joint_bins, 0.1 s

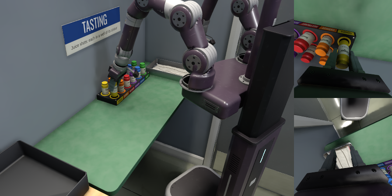R joints -5 34 -11 139 0 18 -5, 361 -163 150, 0 0 -100, -17 98 0, 44. L joints 18 27 34 97 -45 2 51, 474 329 91, 32 13 -94, -41 91 -2, 37. Torso joints 752. Base. Camera -466 854 706, 66 -52 -54, -61 -79 2

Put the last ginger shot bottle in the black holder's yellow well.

128 128 128 128 128 128 128 120 128 127 133 124 127 128 129 87 128 128 128 128
